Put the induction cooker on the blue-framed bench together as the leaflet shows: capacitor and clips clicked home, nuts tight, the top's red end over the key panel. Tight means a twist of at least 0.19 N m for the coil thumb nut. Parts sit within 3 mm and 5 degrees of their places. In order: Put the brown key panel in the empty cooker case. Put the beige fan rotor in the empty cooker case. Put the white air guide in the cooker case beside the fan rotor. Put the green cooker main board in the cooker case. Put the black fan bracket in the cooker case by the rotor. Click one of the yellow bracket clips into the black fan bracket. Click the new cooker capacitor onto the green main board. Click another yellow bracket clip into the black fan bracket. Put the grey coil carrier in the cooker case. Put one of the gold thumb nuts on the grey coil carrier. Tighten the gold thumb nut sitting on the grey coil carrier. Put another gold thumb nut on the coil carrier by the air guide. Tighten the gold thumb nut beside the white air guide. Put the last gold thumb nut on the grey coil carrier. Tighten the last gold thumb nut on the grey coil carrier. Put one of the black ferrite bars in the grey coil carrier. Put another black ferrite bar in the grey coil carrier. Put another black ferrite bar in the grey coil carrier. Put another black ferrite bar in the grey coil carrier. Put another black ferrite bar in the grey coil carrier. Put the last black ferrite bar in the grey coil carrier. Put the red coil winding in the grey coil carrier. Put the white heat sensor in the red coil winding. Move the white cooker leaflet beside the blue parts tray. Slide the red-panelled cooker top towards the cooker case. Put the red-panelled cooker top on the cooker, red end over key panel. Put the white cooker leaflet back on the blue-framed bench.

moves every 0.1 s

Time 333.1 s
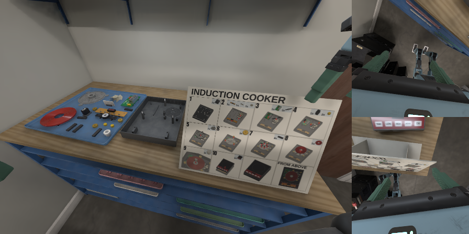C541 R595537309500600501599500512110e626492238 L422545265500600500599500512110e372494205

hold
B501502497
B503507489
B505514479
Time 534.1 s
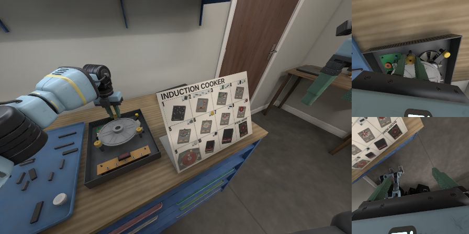C541 R595540309500600501599500512110e627492239 L426596362501600500600499506024e415544285

L500499500500455500508
L500499500500446500500
L500501500500446500500
L500501500500446500500
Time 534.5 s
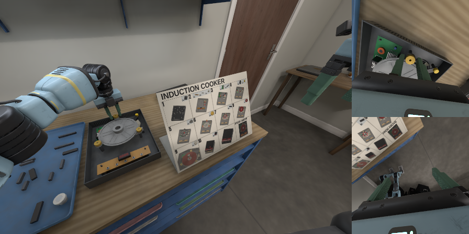C541 R595540309500600501599500512110e627492239 L426596362502600501570499571032e415544285

L500501500500445500500
L500500500499445500500
L500500500499446500500
L500500500500446501500
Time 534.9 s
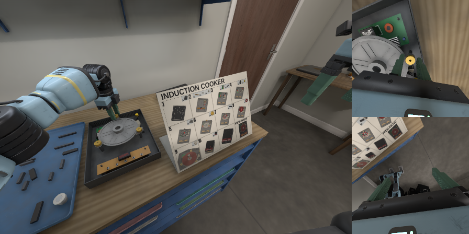C541 R595540309500600501599500512110e627492239 L426596362502600500496500600032e415544286

L500500500500446501500
L500500500500446500500
L500500500500446500500
L500501500500446501500
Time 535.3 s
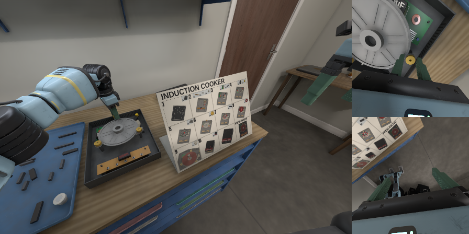C541 R595540309500600501599500512110e627492239 L426596362502600500425501566032e415545286

L500500500500445500500
L501500500500445500500
L500500500500446500500
L500500500499446500500
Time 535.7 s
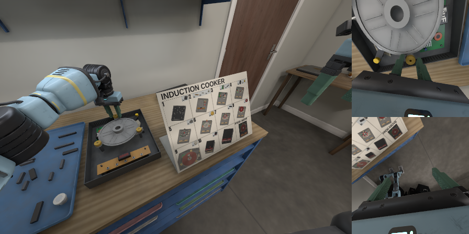C541 R595540309500600501599500512110e627492239 L426596362501600500400501491032e415545286

L500500500499446500500
L501500500500446501500
L500500499500446501500
L499500500500445500500
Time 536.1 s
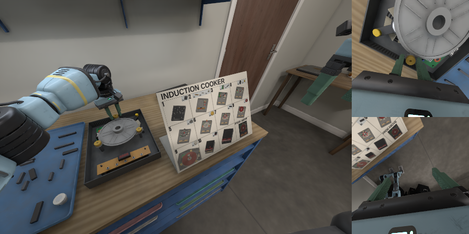C541 R595540309500600501599500512110e627492239 L426596362501600500438501422032e415545286

L500500500500445500500
L500500500500446500500
L500500500500446500500
L500500500499446500500
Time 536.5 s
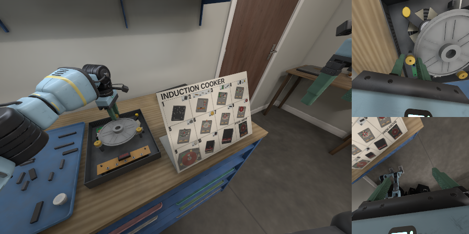C541 R595540309500600501599500512110e627492239 L426596362502600501515500401032e414545285

L500500500499446500500
L500499500500446501500
L500500500500449501500
L500500500500468500500
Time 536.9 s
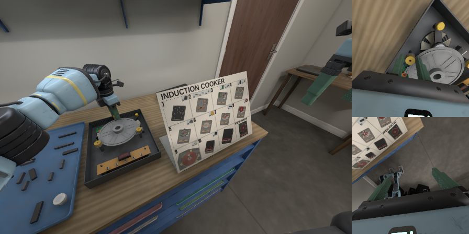C541 R595540309500600501599500512110e627492239 L426596362501600501581499441032e415545286

hold
L500500500500498500500
L500500500500500500468
hold
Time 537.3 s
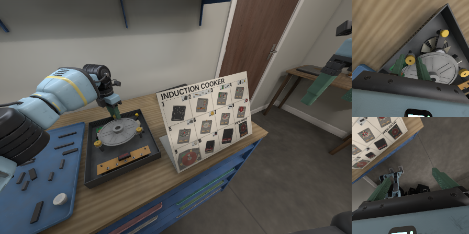C541 R595540309500600501599500512110e627492239 L426596362501600501586499450030e415546286

hold
hold
L500500500500504500500
L500500500500522500500
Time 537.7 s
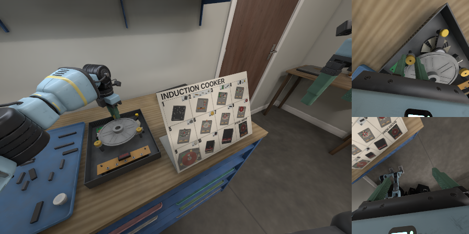C541 R595540309500600501599500512110e627492239 L426596362501600501585499447024e415546286

L500500500500543500500
L500500500500552499500
L500500500500554499500
L500500500500554500500
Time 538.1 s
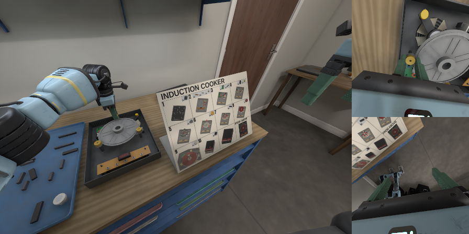C541 R595540309500600501599500512110e627492239 L426596362502600500530500405024e415545286

L500500500500554500500
L500500500500554500500
L500500500500555500500
L500500500500555500500
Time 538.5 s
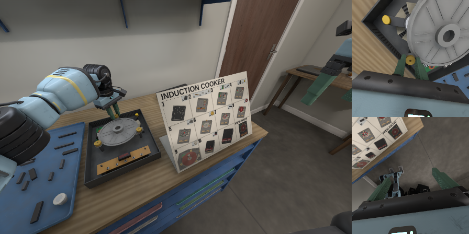C541 R595540309500600501599500512110e627492239 L426596362501600500452501412024e415545286

L500500500500554499500
L500500500500554499500
L500500500501555500500
L500500500501555499500
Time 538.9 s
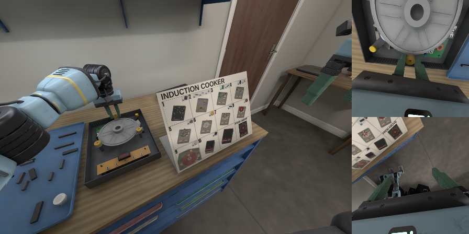C541 R595540309500600501599500512110e627492239 L426596362501600500403501475024e415545286

L500499500500554499500
L500499500500554500500
L500499500500555500500
L500499500500554499500
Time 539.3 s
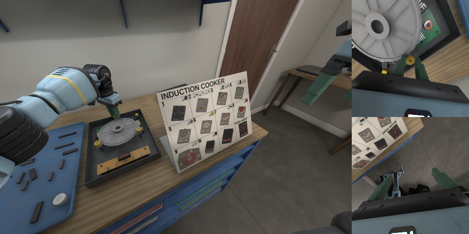C541 R595540309500600501599500512110e627492239 L426596362501600500415501553024e415545285

L500499500500554499500
L500499500500555499500
L500499500500555500500
L500499500500554500500
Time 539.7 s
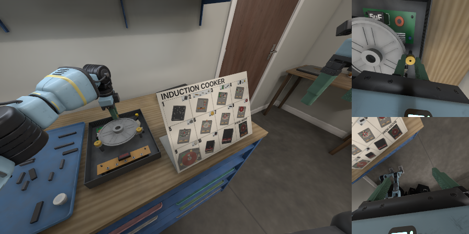C541 R595540309500600501599500512110e627492239 L426596362501600500481500598024e415545285

L500499500500554499500
L501499500500554499500
L501499500500554500500
L500499500500555500500
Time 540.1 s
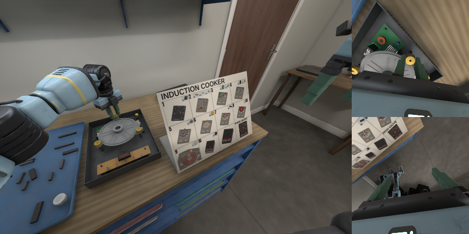C541 R595540309500600501599500512110e627492239 L426596362501600500557499582024e415544286

L500499500500555499500
L500499500500554499500
L500499500501550500500
L500499500501532500500
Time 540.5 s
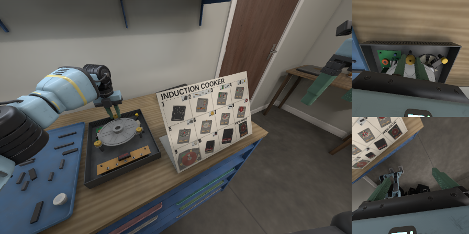C541 R595540309500600501599500512110e627492239 L426596362501600500599499517024e415544285

L500499500500512500500
hold
hold
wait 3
L500498499
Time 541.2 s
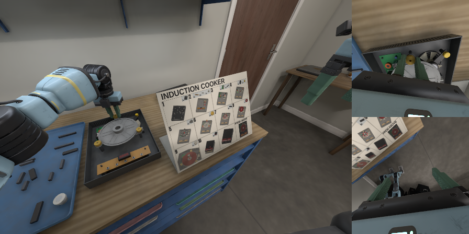C541 R595540309500600501599500512110e627492239 L426596362501600500600499506024e415544286

hold
hold
hold
L500498499500477500510
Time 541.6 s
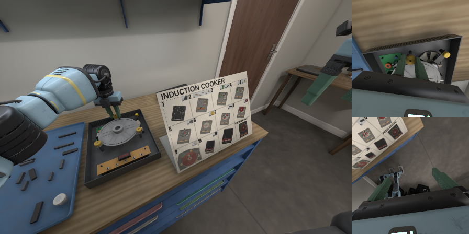C541 R595540309500600501599500512110e627492239 L426596362501600500600499506024e415544285

L500498499500455500508
L500498500500447500500
L500501500500446500500
L500501500500445500500
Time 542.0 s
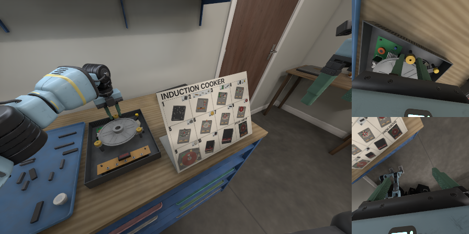C541 R595540309500600501599500512110e626492239 L426596362501600501570499571032e414544285

L499501500500445500500
L499500500500446500500
L500500500500446500500
L500500500500446500500
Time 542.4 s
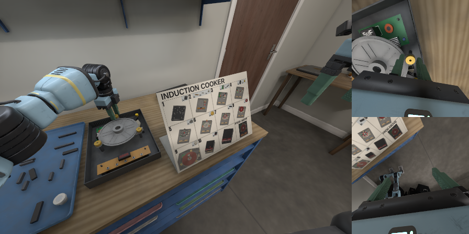C541 R595540309500600501599500512110e627492239 L426596362501600501496499600032e414544285

L500501500500446500500
L500501500500446501500
L500500500500446501500
L500499500500445500500
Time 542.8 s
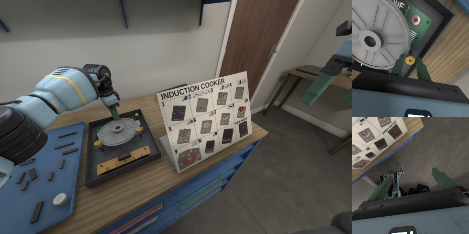C541 R595540309500600501599500512110e627492239 L426596362501600501425500566032e414545285

L500500500500445500500
L500500500500446500500
L501500500500446500500
L500500500500446500500
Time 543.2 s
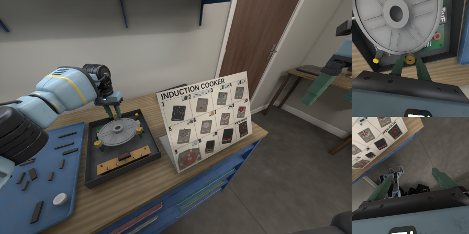C541 R595540309500600501599500512110e627492239 L426596362501600500400501491032e415545285

L500500500500446501500
L500500500500446501500
L500500500500446500500
L500500499500445500500
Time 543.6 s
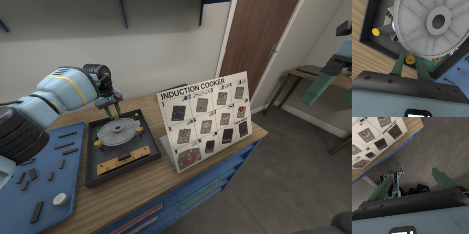C541 R595540309500600501599500512110e627492239 L426596362501600500438501422032e415545286

L500500499500446500500
L500500500500446500500
L500500500500445500500
L500500500500445500500
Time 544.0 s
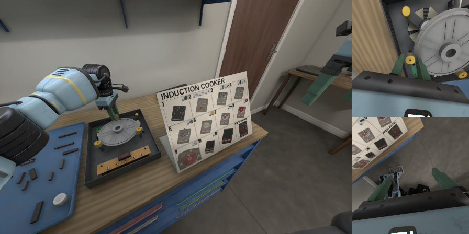C541 R595540309500600501599500512110e627492239 L426596362501600500515500401032e415545285

L500500500500446500500
L500500500500446500500
L500500500500450500500
L500500500499468500500
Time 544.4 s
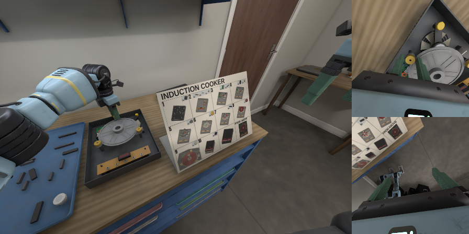C541 R595540309500600501599500512110e627492239 L426596362501600501580499441032e414546285

hold
hold
L500500500501500500468
hold
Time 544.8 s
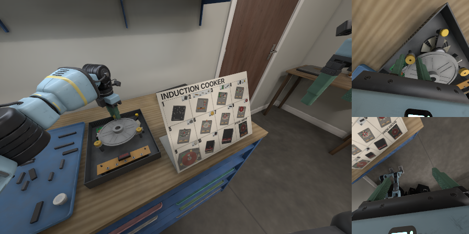C541 R595540309500600501599500512110e626492239 L426596362502600500586499449031e415546285

hold
L500500500
L500500500499504500500
L500500500500523500500
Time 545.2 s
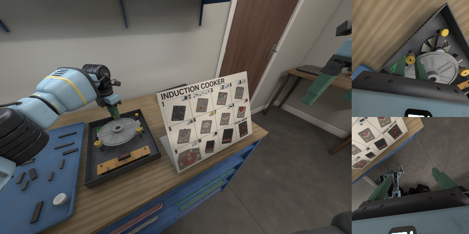C541 R595540309500600501599500512110e627492239 L426596362502600500585499448024e415546286

L500500500500543500500
L500500500500552500500
L500500500500554500500
L500500500500554500500
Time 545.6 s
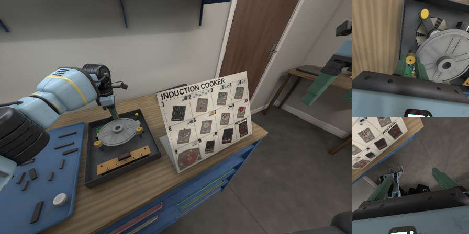C541 R595540309500600501599500512110e626492239 L426596362501600500530500405024e415545286

L500500500500555500500
L500500500500555500500
L500499500500554500500
L500499499500554500500
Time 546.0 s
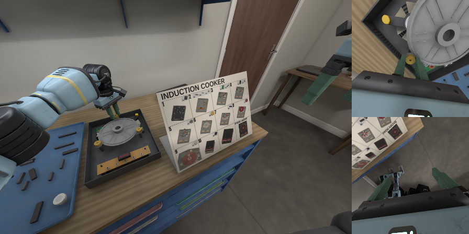C541 R595540309500600501599500512110e627492239 L426596362501600500452501413024e415545286

L500499499500554500500
L500499499500555500500
L500499499500555500500
L500499499500554500500
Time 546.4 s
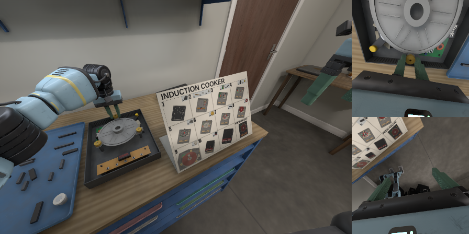C541 R595540309500600501599500512110e627492239 L426596362500600501403501476024e414545285

L500499499499554500500
L500499499499554500500
L500499499500554500500
L500499499500554500500
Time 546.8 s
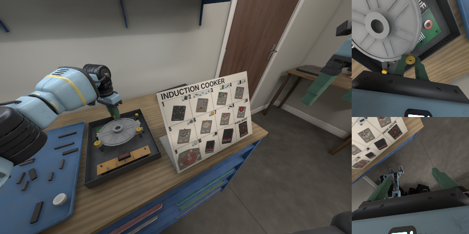C541 R595540309500600501599500512110e627492239 L426596362501600501415500553024e414545285

L499499499500555500500
L499499500499554500500
L499499500499554500500
L499499500500554500500
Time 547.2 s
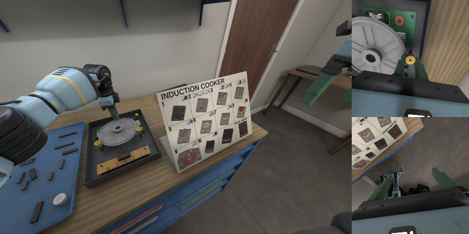C541 R595540309500600501599500512110e626492239 L426596362501600501480499598024e414545285

L499499500500554500500
L499499500500554500500
L499499500500555500500
L499499500500555500500
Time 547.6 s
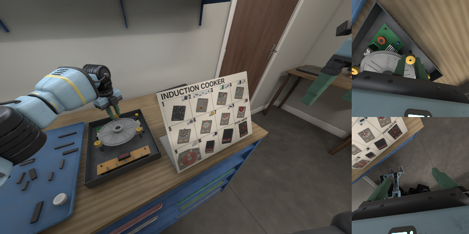C541 R595540309500600501599500512110e626492239 L426596362501600501558499582024e414545285

L499499500500554500500
L500499500500554500500
L500499500500550500500
L500499500500532500500
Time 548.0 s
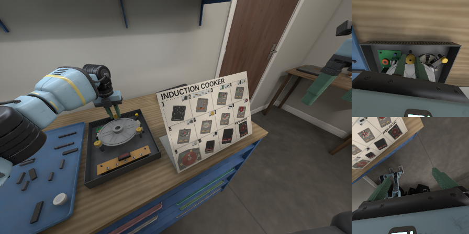C541 R595540309500600501599500512110e627492239 L426596362501600501599499516024e414544285

hold
L500499500500502500500
hold
hold
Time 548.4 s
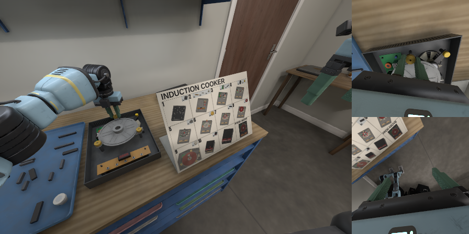C541 R595540309500600501599500512110e627492239 L426596362501600501600499506024e414544285

L500499500500477500510
L500499500500455500508
L500500500500447500500
L500501500500446500500
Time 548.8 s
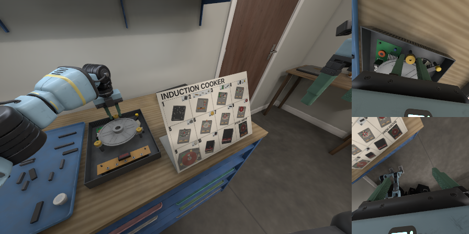C541 R595540309500600501599500512110e627492239 L426596362501600501577499563032e414544285

L500501500500445500500
L500500500500446500500
L500500500500446500500
L500500500500446500500
